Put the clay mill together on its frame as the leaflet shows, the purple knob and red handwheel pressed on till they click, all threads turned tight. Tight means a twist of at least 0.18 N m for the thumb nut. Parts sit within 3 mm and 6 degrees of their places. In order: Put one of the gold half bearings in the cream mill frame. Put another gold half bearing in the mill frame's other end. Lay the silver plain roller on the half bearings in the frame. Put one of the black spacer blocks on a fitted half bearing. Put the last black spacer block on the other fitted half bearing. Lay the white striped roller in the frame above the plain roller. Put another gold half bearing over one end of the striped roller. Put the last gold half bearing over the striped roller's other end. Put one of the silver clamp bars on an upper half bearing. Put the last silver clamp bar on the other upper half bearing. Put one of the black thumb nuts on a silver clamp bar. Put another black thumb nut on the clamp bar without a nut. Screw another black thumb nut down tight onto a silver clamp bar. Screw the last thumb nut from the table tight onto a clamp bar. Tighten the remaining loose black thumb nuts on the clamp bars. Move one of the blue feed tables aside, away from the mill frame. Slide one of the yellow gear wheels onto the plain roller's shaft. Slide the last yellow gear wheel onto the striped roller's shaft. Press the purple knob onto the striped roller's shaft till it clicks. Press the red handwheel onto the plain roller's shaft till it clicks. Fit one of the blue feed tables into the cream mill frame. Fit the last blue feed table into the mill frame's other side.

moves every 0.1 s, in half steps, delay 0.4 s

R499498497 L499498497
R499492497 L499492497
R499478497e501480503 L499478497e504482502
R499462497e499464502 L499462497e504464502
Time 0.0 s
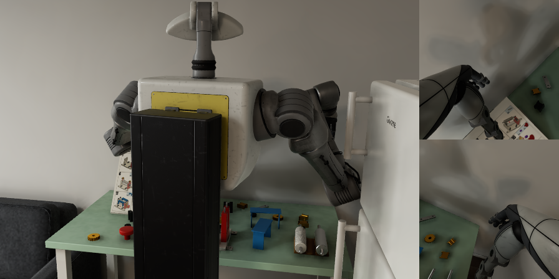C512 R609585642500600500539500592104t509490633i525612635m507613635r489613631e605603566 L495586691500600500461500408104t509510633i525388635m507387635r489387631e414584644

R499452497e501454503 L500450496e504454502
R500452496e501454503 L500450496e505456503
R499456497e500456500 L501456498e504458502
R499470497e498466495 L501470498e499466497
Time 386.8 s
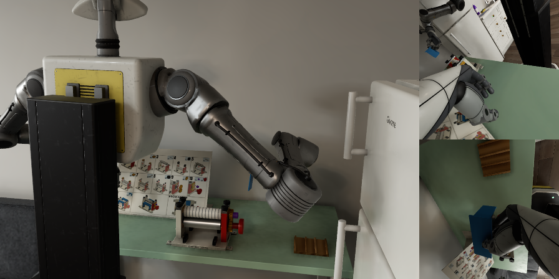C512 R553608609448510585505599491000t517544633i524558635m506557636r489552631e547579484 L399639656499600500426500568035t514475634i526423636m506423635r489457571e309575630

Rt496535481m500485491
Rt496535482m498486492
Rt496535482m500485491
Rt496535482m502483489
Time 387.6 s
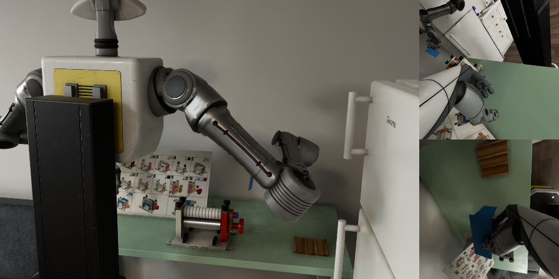C512 R551607609448511585506599491000t517543633i524558635m504556635r489551631e547579484 L398640657500600500426500568035t514475634i526423636m506423635r489457571e310575631

R447512463500494500500t495535481m497489494
R431516451500492500500t495535481
R419520443500492500500t495535482m497488494
R414522440500490500500t495534482
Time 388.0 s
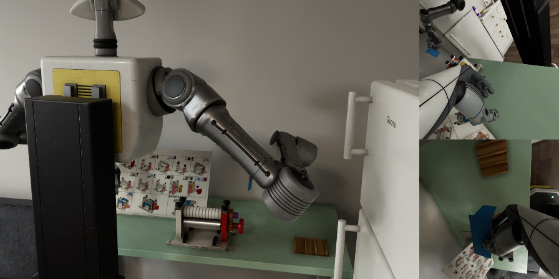C512 R549607608448511585506599491000t517543633i524557635m510556635r489552631e546579484 L398640657500600499426500567035t514475634i526423636m506423635r489457571e310575631

R410526443502490501500t495534482m497487493
R409530449502490501500t495534482m498486492
R413542467500490500500t495534482
R415556493500490500500t495534482m497487493
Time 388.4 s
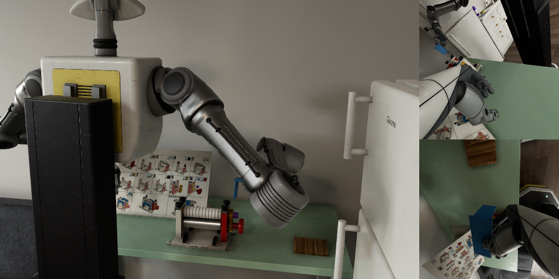C512 R534611598443511581507599491000t517543633i524558635m508557636r489552631e538579474 L398640657500600499426500567035t514475634i526423636m506423635r489457571e309575631

R420566514500490500500t495535482m496488494
R425572525500490500500t495535482m497487493e454562534
R428574529500492500500t495534482m498486492
R429572530498492499500t495534482
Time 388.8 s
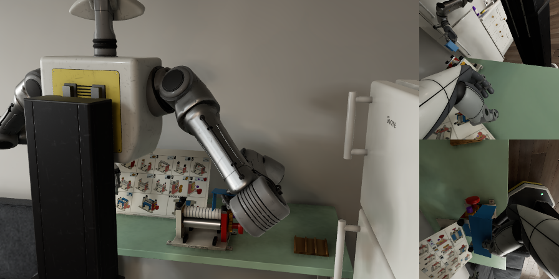C512 R515620589437511577507599492000t517543633i524557635m510556635r489552631e526580465 L397640657500600499426500567035t514475634i526423636m506423635r489457571e310575631

R441564530498494499500t495535482
R462550529t495535482m498485492
R482536529500498500500t495535482
R497524526t495535482m497487493
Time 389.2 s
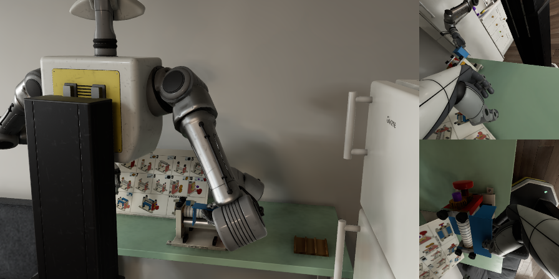C512 R499635595432510573507600493000t517543633i524557635m508557636r489552631e516592471 L398640657500600499426500568035t514475634i526423636m506423635r489457571e310575631

R504514518t495535481i496478488
R503504506t495535482
Rt495535482m499484491
Rt495535482i495479489m500483490
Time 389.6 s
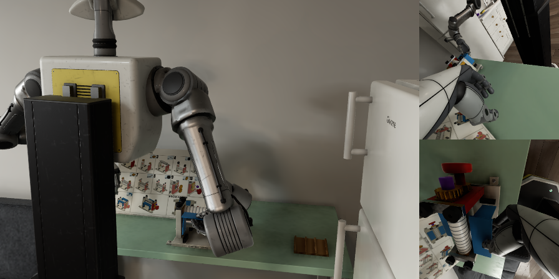C512 R491645602430510571507600493000t517543633i524557635m510556636r489552631e510601479 L397640657500600499426500567035t514475634i526423636m506423635r489457571e310575631

Rt495535482m499484491
Rt495535482m497485492
Rt495535482m498485491
R503500499t495535482m497485492
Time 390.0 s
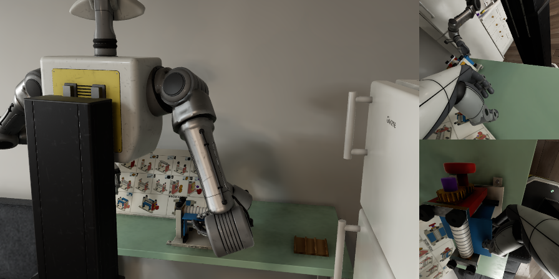C512 R492647603430510571507599493000t517543633i526557634m508557636r489552631e511602482 L397640657500600499426500568035t514475634i526423636m506423635r489457571e310575631

Rt495535482m496487493
Rt495535482m496486492
Rt495535482
Rt495534482
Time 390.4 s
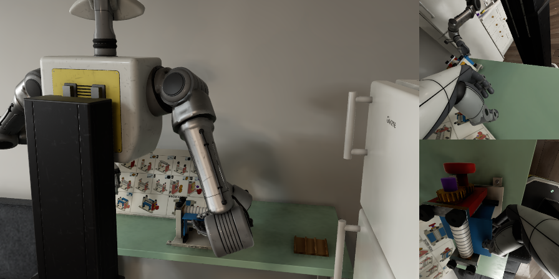C512 R492647603430510571507599493000t517543633i525557634m510557636r489552631e511602482 L397640657500600499426501567035t514475634i526423636m506423635r489457571e310575631

R500500496498500499500t495534482
R498500492496502498500t495534482
R496502491496502498500t496534482
R497506494t496534482m495485492
R499510497t496534482
R501510498t496534482
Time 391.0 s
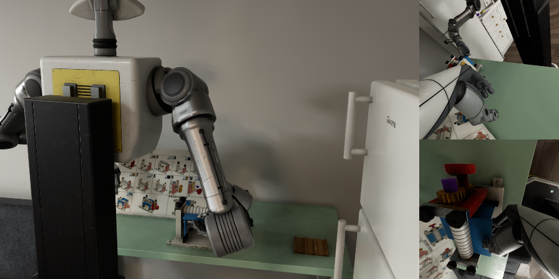C512 R492647603430511571508599492000t517543633i525557634m510557636r489552631e511602482 L397640657500600499426501567035t514475634i526423636m506423635r489457571e310575631

R500510500t496534482m495485491
R501510498t496535482
R502496496t496536482
Rt496535482i496480490
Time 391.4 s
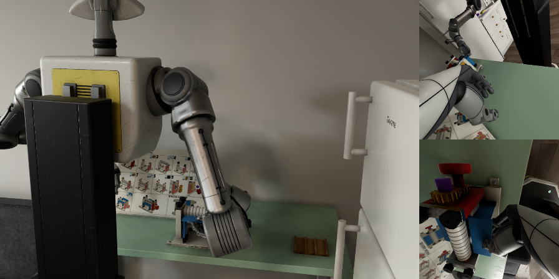C512 R491649602431513571508599491000t517543633i525557634m510557636r489552631e510603481 L397640657500600499426501567035t514475634i526423636m506423635r489457571e310575631

Rt497535482
Rt497535482
Rt497535482i497479489
Rt497535482m496485491
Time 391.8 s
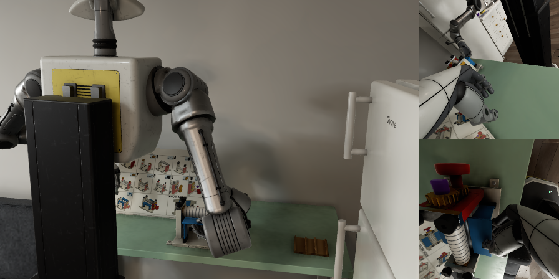C512 R492649602431513571508599491000t517543633i525556634m510557636r489552631e510603481 L398640657500600499426501567035t514475634i526423636m506423635r489457571e310575631

Rt497535482
R501490498t497535482m498483490
R499484497t497535482m502483489
Rt496535482
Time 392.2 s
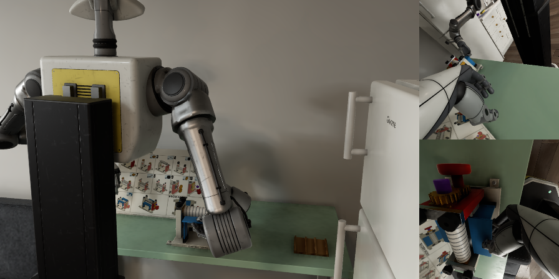C512 R492649602431513571509599491000t517543633i523557634m507557636r489552631e510603481 L397640657500600499426501567035t514475634i526423636m506423635r489457571e310575631

Rt496535482m500485491
Rt496535482
Rt496535482
R501500498503500499500t496535482
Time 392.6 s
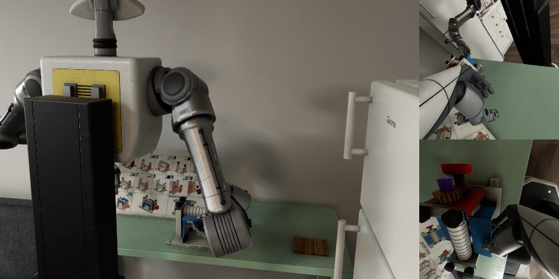C512 R491647602431513571509599491000t517543633i523557635m506556635r489552631e510602481 L398640657500600499426501567035t514475634i526423636m506423635r489457571e310575631

R501502498512504495500t496535482
R500506500518506492500t496535482
R501508498514504494500t496535482
R501508498t496536481
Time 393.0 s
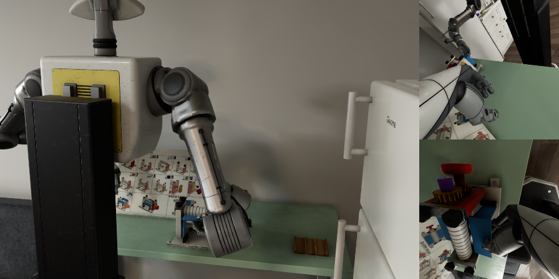C512 R492647602431512571509599491000t517543633i523557635m505556635r489552631e510602481 L397640657500600499426501567035t514475634i526423636m506423635r489457571e310575631

R501510498t496536481
R500510500t496536481
R501510498t496536481
R499508497t495536481
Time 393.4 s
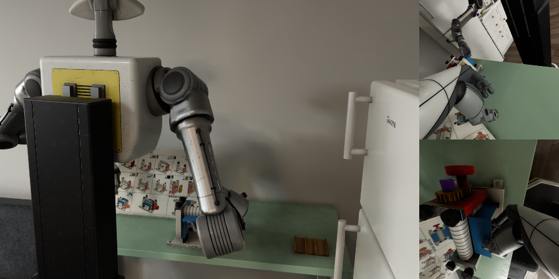C512 R492649603433508574512599500000t517543633i523557635m505556635r489552631e506602479 L397640657500600499426501567035t514475634i526423636m506423635r489457571e310575631

R499508497t495536481
R499508497t495536481
Rt495536481
Rt495536481
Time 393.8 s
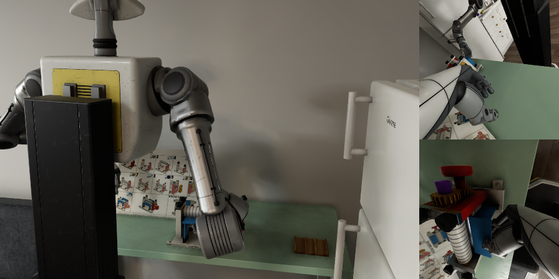C512 R492651603433508574512599500000t517543633i523557635m505556635r489552631e505603479 L398640657500600499426501568035t514475634i526423636m506423635r489457571e310575631

R501500498t495536481
Rt495536481
Rt495536481
R499502497t495536481
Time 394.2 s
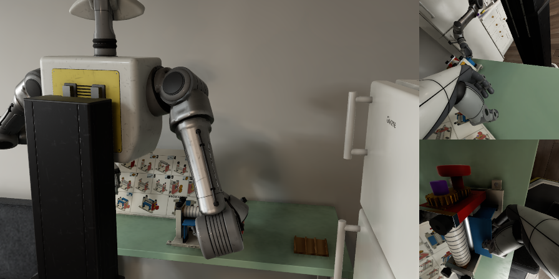C512 R492653603433508574512599500000t517543633i523557635m505556635r489552631e505603479 L397640657500600499426501567035t514475634i526423636m506423635r489457571e310575631

R499504497499502502500t495536481
Rt495536481i497478488
Rt495536481
Rt495536481i497479489
Rt495536481
Rt497526489i498485493m501489494
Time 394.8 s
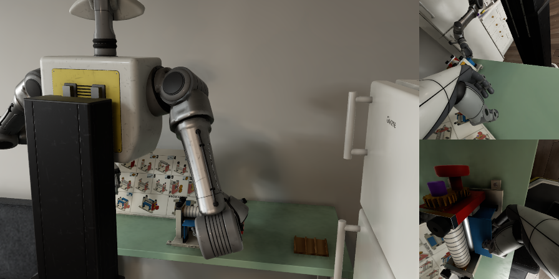C512 R492653603434508575511599500000t517543633i524557635m505556635r489552631e505603479 L397640657500600499426501567035t514475634i526423636m506423635r489457571e310575631

Rt498508497i500495498m501497498
Rt500499500i499500500m499500500
Ri498501500m499501500r500501500
Ri499501500r500502500
Rt500500499m500501500r500502500
Rt500498500i500503500m499503500r500504500
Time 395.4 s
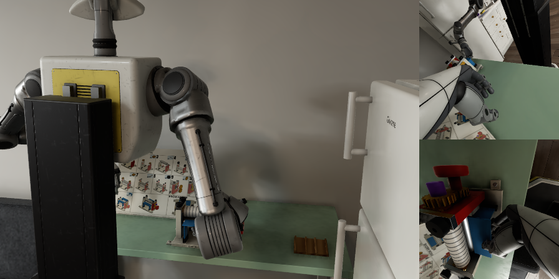C512 R492653603434508575511599499000t517541634i526557635m506556635r489552631e505603479 L397640657500600499426501567035t514475634i526423636m506423635r489457571e310575631

Rt499494500i500508500m500509500r500509500
Rt499493500i500508500m501509500r500512500
Rt499496500r500510500
Rm501503500r500507500
Ri501501500m501501500r500503500
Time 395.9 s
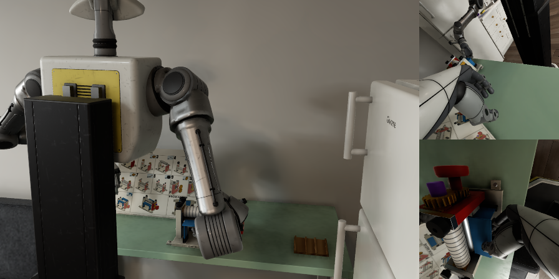C512 R492653603434508575512599499004t517539634i524559635m504558635r489554631e505603479 L397640657500600499426501568035t514475634i526423636m506423635r489457571e310575631

hold
hold
hold
hold
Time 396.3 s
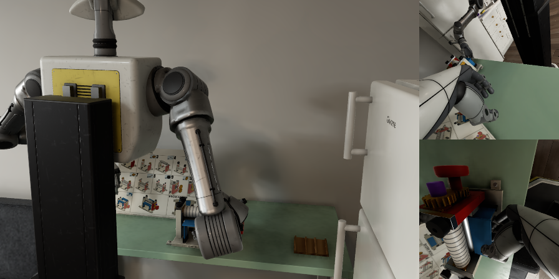C512 R492653603434508575512599499018t516533634i524567635m505567635r489567631e505603479 L397640657500600499426501567035t514475634i526423636m506423635r489457571e310575631

hold
R500500496
R499498493
R501498485
R503498477
R504498468
R504496463
R503496465
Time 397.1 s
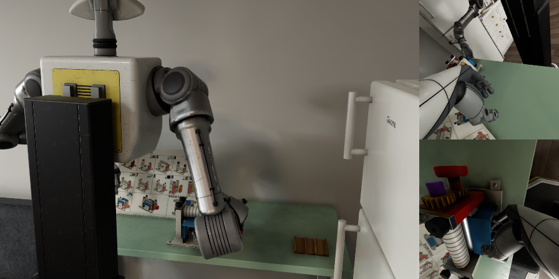C512 R492653602434508575512599499018t516533634i525568635m506568635r489568631e505603479 L397640657500600499426501567035t514475634i526423636m506423635r489457571e310575631

R502494471
R501490478
R502486479
R507488470
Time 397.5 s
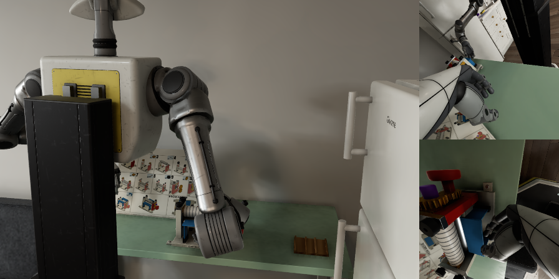C512 R492653596434508575512599499018t516533634i525568635m506568635r489568631e505599474 L397640657500600499426501567035t514475634i526423636m506423635r489457571e310575631

R510492456
R514494437
R515494426
R512494436
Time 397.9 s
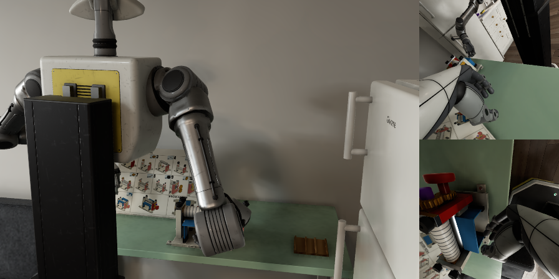C512 R493651591434508575512599499018t516533634i525568635m506568635r489568631e505594468 L397640657500600499426501567035t514475634i526423636m506423635r489457571e310575631

R509496453
R506498476
hold
R501500498
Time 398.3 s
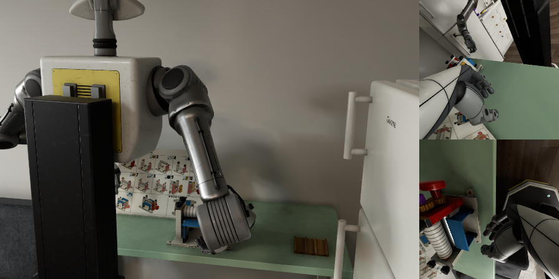C512 R495650579434508575512599499018t516533634i525568635m506568635r489568631e507586460 L398640657500600499426501568035t514475634i526423636m506423635r489457571e310575631

hold
hold
hold
hold
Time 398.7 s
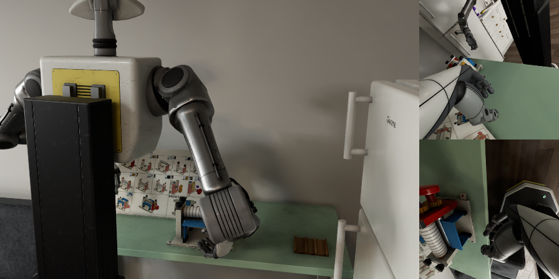C512 R497649573434508575511599499018t516533634i525568635m506568635r489568631e508581457 L398640657500600499426501567035t514475634i526423636m506423635r489457571e310575631

R496498498
hold
R499500497
hold
Rt500499500i500501500m500502500r500502500 Li500501500
Rt499495500i500505500m500505500r500505500 Lt499503500i500497500m500497500
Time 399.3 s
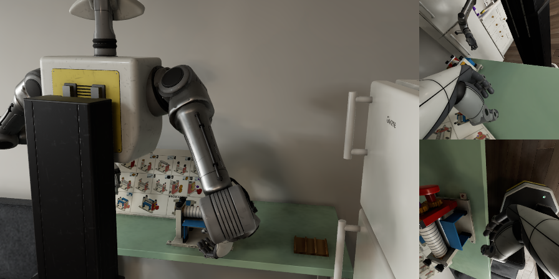C512 R497649573434508575511599499018t516533634i525568635m506568635r489568631e508581456 L398640657500600499426500568035t514475634i526423636m506423635r489457571e310575631

Rt499492500i500508500m500508500r500508500 Lt499507500i500493500m500493500
Rt498490500i500510500m500510500r500510500 Lt499509500i500490500m500491500
Rt498490500i500511500m500511500r500511500 Lt499509500i500491500m500491500
Rt498489500i500511500m500511500r500511500
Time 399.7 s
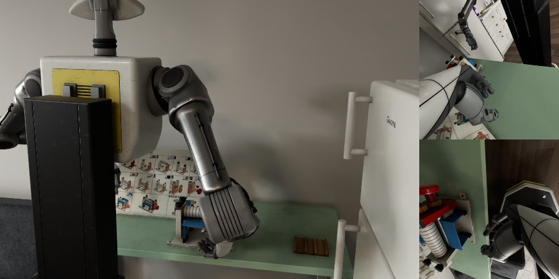C512 R497649573434508575511599499020t516533634i525569635m506569635r489569631e508581456 L398640657500600499426500567035t514475634i526424636m506423635r489457571e310575631

Rt498491500i500509500m500509500r500509500
hold
hold
hold
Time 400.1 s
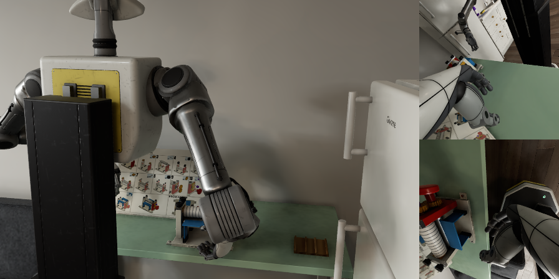C512 R497649573434508575511599499045t514521634i525582635m506582635r489582631e508581456 L398640657500600499426500567056t513485634i526412636m507413636r489457571e310575631

hold
hold
hold
hold
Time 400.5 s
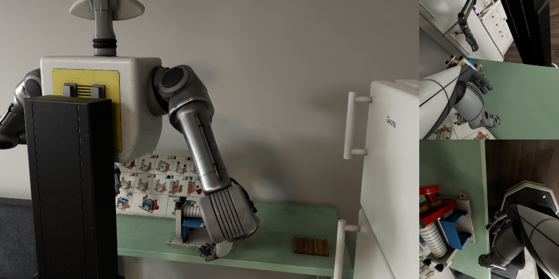C512 R497649573434508575511599499059t513513634i525588635m506589635r488589631e508581456 L398640657500600499426500567059t512487634i526411636m507411635r489457571e310575631

hold
hold
hold
hold
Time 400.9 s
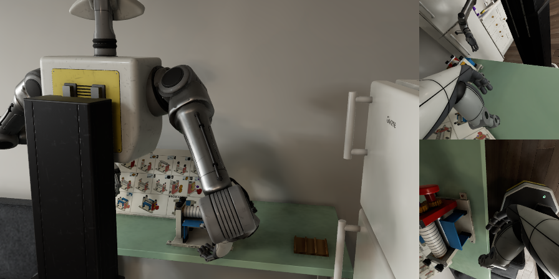C512 R497649573434508575511599499059t512513634i525588635m506589635r488589631e508581456 L398640657500600499426500567059t512487634i526411636m507411635r489457571e310575631

hold
hold
hold
hold
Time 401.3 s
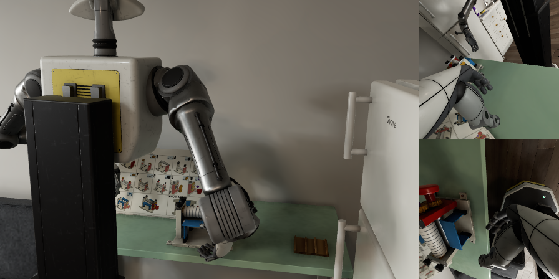C512 R497649573434508575511599499059t512513634i525588635m506589635r488589631e508581456 L398640657500600499426500567059t512487634i526411636m507411635r489457571e310575631

done
